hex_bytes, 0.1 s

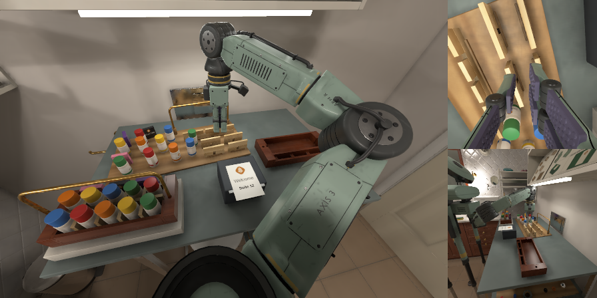R -13 300 443, 0 100 -1, -2 -1 -100, 16. Base. Head -8 43. Camera 420, 0 68 73, 100 0 0

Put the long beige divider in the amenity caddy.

79F74484780580172EDDF800800800800800
